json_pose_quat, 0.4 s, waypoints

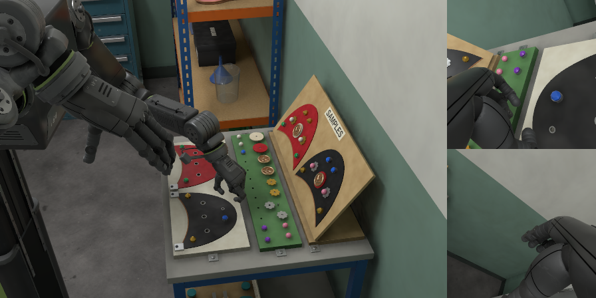R 365 -390 545, 0 0 -100, 100 0 0, 81, tips 13 -10 103, 18 89 104, 3 90 105, -11 90 102, -24 88 86. L 462 86 40, -4 1 -100, -84 55 4, 19, tips 14 -17 91, 14 -61 92, 6 -36 62, -8 -34 55, -18 -33 50. Base. Camera 517 -872 923, -5 80 -60, 100 5 -2
{"right": {"position": [0.365, -0.390, 0.545], "rotation": [0.002, -0.707, -0.708, -0.001], "gripper": 0.081, "thumb": [0.013, -0.010, 0.103], "index": [0.018, 0.089, 0.104], "middle": [0.003, 0.090, 0.105], "ring": [-0.011, 0.090, 0.102], "little": [-0.024, 0.088, 0.086]}, "left": {"position": [0.462, 0.086, 0.040], "rotation": [0.013, 0.475, -0.880, -0.014], "gripper": 0.019, "thumb": [0.014, -0.017, 0.091], "index": [0.014, -0.061, 0.092], "middle": [0.006, -0.036, 0.062], "ring": [-0.008, -0.034, 0.055], "little": [-0.018, -0.033, 0.050]}, "base": [0.000, 0.000, 0.000]}

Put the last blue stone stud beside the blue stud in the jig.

{"right": {"position": [0.365, -0.389, 0.546], "rotation": [0.002, -0.707, -0.708, 0.000]}, "left": {"position": [0.485, 0.246, 0.043], "rotation": [0.007, 0.472, -0.882, -0.007], "gripper": 0.018, "thumb": [0.014, -0.018, 0.091], "index": [0.014, -0.061, 0.091], "little": [-0.017, -0.033, 0.049]}}
